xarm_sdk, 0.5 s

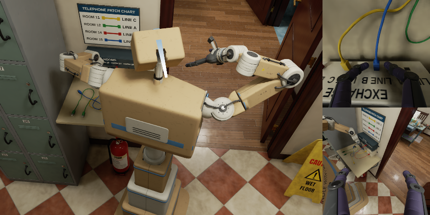R 248 -125 587, 48 64 -60, 84 -53 12, 126, tips 0 -74 146, 0 74 147. L 440 506 69, 37 4 -93, -25 97 -5, 35, tips 0 27 146, 0 -25 146. Base. Camera -798 -248 1383, 64 18 -74, 32 -95 4
right.set_servo_cartesian([248.3, -124.7, 586.9, 169.1, -52.0, 66.6])
right.set_gripper_position(850)
right.move_thumb(0.0, -74.4, 146.1)
right.move_index(0.0, 73.6, 146.7)
left.set_servo_cartesian([439.7, 505.7, 69.2, -176.7, 21.5, -164.6])
left.set_gripper_position(238)
left.move_thumb(0.0, 26.6, 145.5)
left.move_index(0.0, -25.3, 146.3)
base.move(0.0, 0.0, 0.0)

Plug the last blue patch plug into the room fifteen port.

right.set_servo_cartesian([248.3, -124.6, 587.0, 169.2, -52.1, 66.5])
left.set_servo_cartesian([414.3, 502.7, 90.9, -178.2, 21.5, -164.1])
left.set_gripper_position(246)
left.move_thumb(0.0, 27.4, 145.4)
left.move_index(0.0, -26.4, 146.2)
